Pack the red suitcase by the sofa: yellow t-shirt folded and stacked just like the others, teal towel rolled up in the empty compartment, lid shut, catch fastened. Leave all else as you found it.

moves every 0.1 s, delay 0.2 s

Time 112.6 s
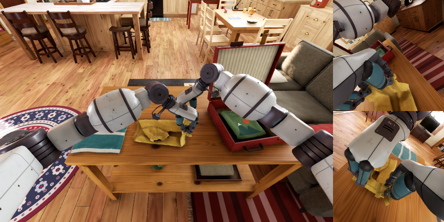C545 R530635387514599499401514504000t521546654i531567655m505566656e619595308 L529636361514599500401514504000t521454654i532434655m505437654e398599308 E500545

R475494501500500497500 L476495501499500497500
R478495501500500497500 L478496500500500497500
R482496501500500497500 L481498500500500498500
R486498501 L486498501
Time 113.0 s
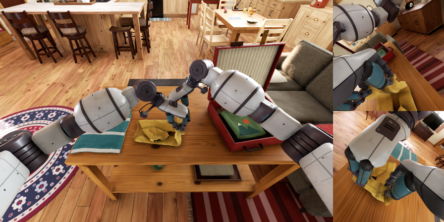C545 R520632388518598499402518505000t521546654i531567655m505566656e612594313 L520633361519598499402519504000t521454654i532434655m505437654e390599304 E500545

R491500501 L491500500499500499500
R496500501 L496500500
hold
hold
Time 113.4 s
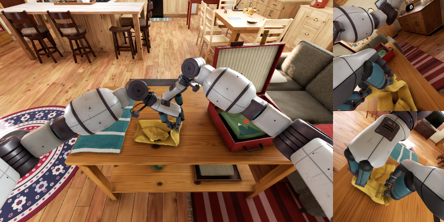C545 R515631388521598499402521505000t521546654i531567655m505566656e609594315 L514632361521598499402521504000t521454654i532434655m505437654e387599301 E500545

hold
hold
R496501500500500499500 L495501500
R491501501 L491501500500500499500
R485502501500500498500 L485502501500500498500e489497492
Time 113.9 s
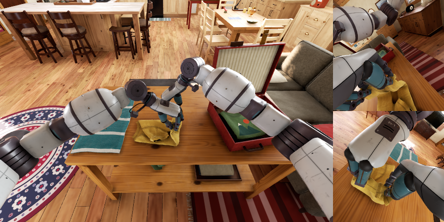C545 R515631388520598499402520505000t521546654i531567655m505566656e608594316 L514632361521598499402521504000t521454654i532434655m505437654e387599301 E500545

R481503501500500498500 L480503501
R477504501500500497500 L476504501500500498500
R475506501500500497500 L475506500499500497500
R474506502500500497500e478497512 L474507501499500497500
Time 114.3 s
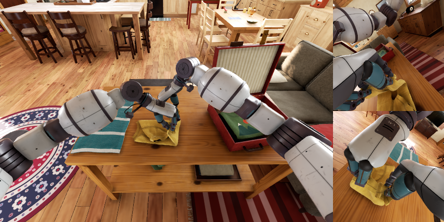C545 R509632388523597499403523505000t521546654i531567655m505566656e602594319 L508633362523597500403523504000t521454654i532434655m505437654e382598297 E500545

R474507501500500497500 L474507501500500497500
R475508501500500497500 L474508501500500497500
R475509501500500497500 L475509501500501497500
R474509501500499497500 L475509501500500497500
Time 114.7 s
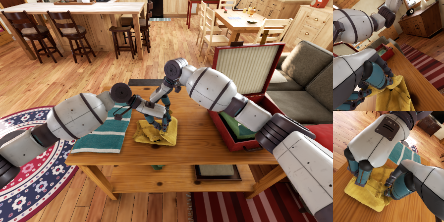C545 R499635389527596498404527505000t521546654i531566655m505565655e594593322 L498636362527596499404527504000t521454654i532434655m505437654e376599290 E500545

R475510502500499497500 L476511501499500497500
R476511502500500498500 L475512501e489499487
R477513501500500498500 L477513501e490499489
R478514501 L478514501500500499500e491500489
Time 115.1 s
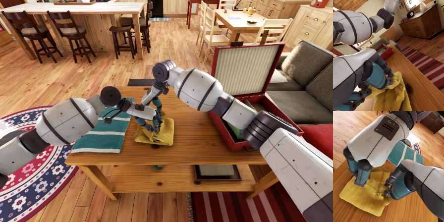C545 R490638389531595498405531504000t521546654i531566655m505565655e586593325 L489639363531595499405531504000t521454654i532434655m505437654e372600285 E500545

R479515501501500498500 L479515501500500498500e493502488
R481514501 L481514501
R485512501 L484512501500500499500
R489510500500500500500 L489510500
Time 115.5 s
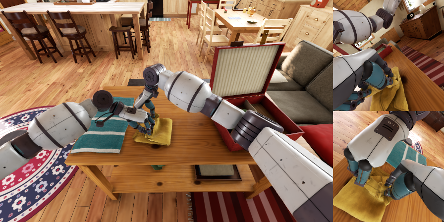C545 R480644390534594498406534504000t521546654i531566655m505565655e575594326 L480645363533594499406534504000t521454654i532434655m505437654e368601280 E500545

R493506501 L493506500
L497503500
R499501500
hold
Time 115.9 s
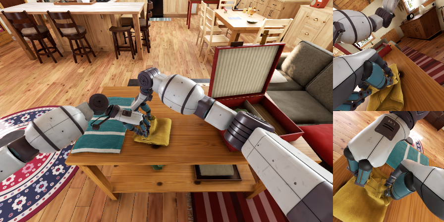C545 R476648390534594498406534505000t521546654i531566655m505565655e572595326 L476648363534594499406534504000t521454654i532434655m505437654e368601278 E500545

hold
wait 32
R500501500 L501501500
R500502500 L503503499
R500503500 L504504499
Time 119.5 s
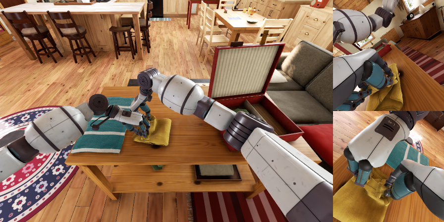C545 R476648390534594498406534505000t521546654i531566655m505565655e572595326 L475649363534594499406534504000t521454654i532434655m505437654e368601278 E500545

R500504500 L505504499
R500504500 L505504499
R500503499 L505504499
R500502500 L504503499
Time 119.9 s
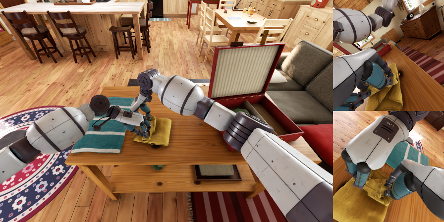C545 R476649390534594498406534505000t521546654i531566655m505565655e572596326 L477650363534594499406534504000t521454654i532434655m505437654e369603279 E500545

R500502500 L503502499
L502502499
L501501500
R500500500
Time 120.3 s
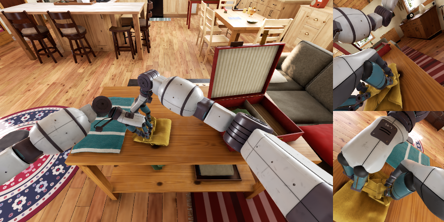C545 R476650390534594498406534505000t521546654i531566655m505565655e572597326 L479651363534594499406534504000t521454654i532434655m505437654e369603279 E500545

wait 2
R500499500m502487493
R500498500500500501500t504529488i498484493m501494495 L501498500500500502500t503473489i497517493m501503497
R501497501500500504500t501502497i499508499m500513499 L501497500500500504500t501500497i498491500m501485500
R502496501500500506500t500477500i499521501m500524500 L502496500500500506500t500523500i499475499m500470501
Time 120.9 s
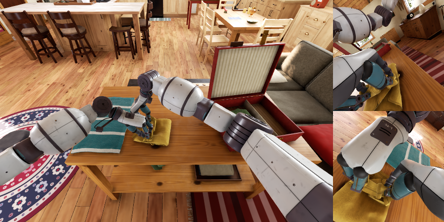C545 R476650389534594498406534505000t521546654i531566655m505565655e572597326 L479652363534594499406534504000t521454654i532434655m505437654e370603279 E500545

R503496500500500508500t500470500i499526500m501522500 L502496500500500507500t500530501i499474500m500474501
R503496499500500509500t500471500i499525499m501518500 L504495499500500509500t500528501i499477499m500481501
R504497499501500509500t500488499i500513498m500511499 L504495499500500509500t500512500m500491500
R504496500501500509500t500498500i500504500m500506500 L505495500501500509500t500502499i500496499
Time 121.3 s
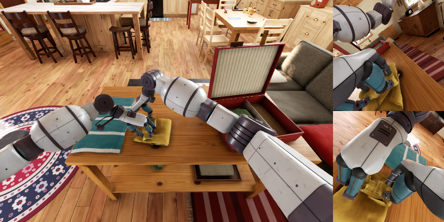C545 R476649390525597498403525504043t521525654i530589656m506588655e576599324 L479650363526597499403526504044t521475654i530410655m505410654e370600282 E500545

R505497500500500509500 L505496500501500509500t500499500
R505497499500500509500 L505496500500500509500
R505497499501500509500t500501500i500499500 L505496500500500509500e504490514
R506497500501500509500e515507492 L504496500500500509500e504489514
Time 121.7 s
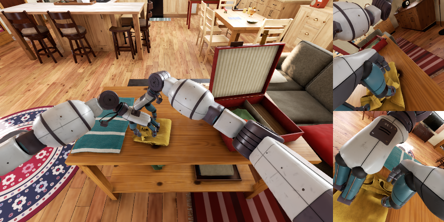C545 R477648390513599499401513505057t521519654i530597655m506596655e582603320 L480649363513599500401513504057t521481653i530404654m506404655e371597287 E500545

R505497500500500509500 L504496499501500509500
R505496500500500509500 L505496500501500509500
R505498499500500510500 L506497499500500509500
R505498500501500510500 L506497500500500510500
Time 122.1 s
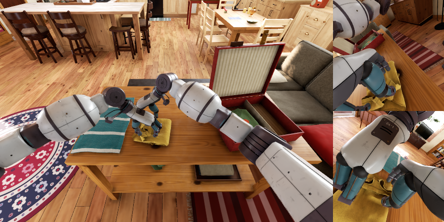C545 R479646390501600500400501505056t521520653i530596655m506596655e587606317 L481647363501600500400501504057t521481653i530404654m506404655e373593292 E500545

R506497500501500510500 L505497500500500510500
R506499499500500509500 L505497500501500509500
R506498499500500509500 L506498499500500509500
R504498500500500509500 L506498499500500509500
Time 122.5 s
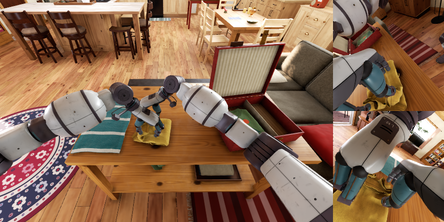C545 R480645389489599501401489504056t521520653i530596655m506596655e591609313 L483646362489599500401489504057t521481653i530404654m506404655e376591296 E500545

R505498500500500509500 L506498500500500509500
R506499500500500509500 L506498500501500509500
R506499500501500508500 L505498500501500508500
R505499500501500507500 L504499499500500507500
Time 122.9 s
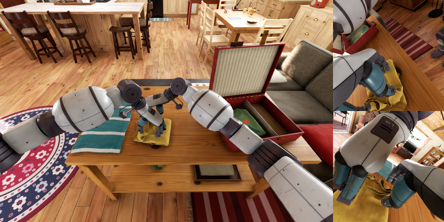C545 R482644389475597500403475504056t521520653i530596655m506596655e594614308 L485645362475597501403475504057t521481653i530404654m506404655e382589303 E500545

R503500499500500505500 L503499500500500505500
R501499500500500503500 L501499500500500503500
L501500500
L500500500500500501500
